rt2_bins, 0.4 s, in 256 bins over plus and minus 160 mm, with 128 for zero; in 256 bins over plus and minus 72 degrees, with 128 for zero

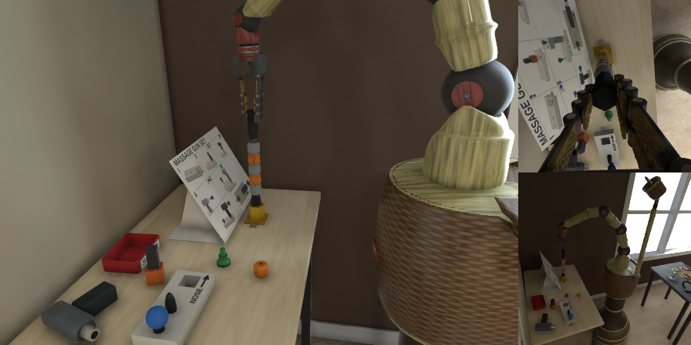R 550 -329 1125, -1 1 -100, -97 22 1, 28. Base. Camera 340 821 1370, 16 -92 -35, -99 -15 -4

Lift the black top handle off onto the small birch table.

0 112 174 140 128 128 142 254 128 128 128
